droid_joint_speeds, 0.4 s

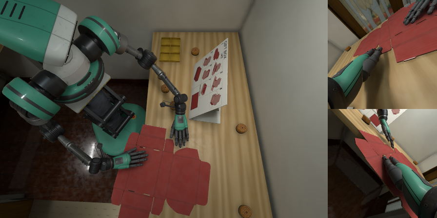R joints -7 14 5 112 55 -63 -55, 426 -174 734, 19 19 -96, 64 72 27, 35, tips 55 104 75, 26 148 91, 4 159 95, -18 149 92, -40 123 85. L joints 36 30 -34 80 70 -54 -38, 561 112 752, 4 -19 -98, -60 78 -18, 30, tips 55 -104 74, 27 -143 97, 5 -153 102, -18 -145 97, -40 -122 85. Torso joints 240. Base. Camera 681 -152 1758, -24 32 -92, 83 55 -3

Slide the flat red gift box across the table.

[0.00, 0.00, 0.00, 0.00, 0.00, 0.00, 0.00, 0.80, 0.000, 0.000, 0.000, 0.001, -0.001, 0.003, 0.000, -0.005, 0.004, 0.000, -0.004, 0.006, -0.001, 0.000, -0.004, 0.01, -0.01, 0.00, -0.02, 0.00, 0.00, -0.01, 0.69, 0.000, 0.000, 0.000, 0.000, 0.000, 0.000, 0.000, 0.000, 0.000, 0.000, 0.000, 0.000, 0.000, 0.000, 0.000, 0.000, 0.000, 0.000, 0.000]
